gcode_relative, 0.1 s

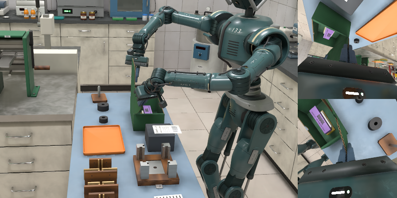R 514 -199 1007, 19 28 -94, 85 -53 1, 2. L 575 109 1011, 12 -64 -76, 98 18 0, 2. Base. Camera 1056 1581 1656, -31 -88 -37, -95 31 4

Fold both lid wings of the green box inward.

T1 G91 G1 X-3.4 Y3.1 Z0.5 A0.0 B-0.1 C-4.1 S0.0
T2 G91 G1 X-4.4 Y-1.4 Z-0.5 A0.3 B0.1 C4.1 S0.2
